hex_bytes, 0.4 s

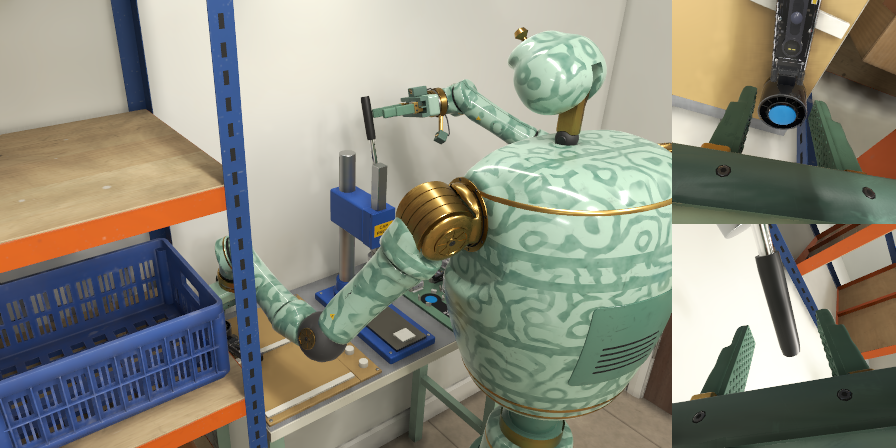R 107 444 1397, -94 7 -34, 31 -28 -91, 55. L -247 859 1157, -16 97 18, -74 0 -67, 47. Base. Camera 930, 0 47 88, 100 0 0

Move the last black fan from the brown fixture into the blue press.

80080080080080080080DA167DE7AA7C07706E592D800800800
